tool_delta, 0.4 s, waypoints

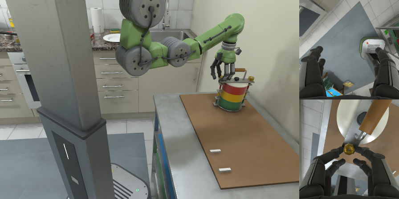R 364 441 870, 0 100 0, 47 0 -88, 24, tips 18 -20 147, 18 20 147, -18 18 146, -18 -18 147. L -450 433 1237, 0 100 0, 83 0 -55, 126, tips 18 74 147, 18 -74 147, -18 -74 147, -18 74 147. Base. Camera 629, 2 56 83, 100 -3 0

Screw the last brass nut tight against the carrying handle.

R501495500500500532482t500511497i500485495m500486495r500514495 L500500500 B500500500
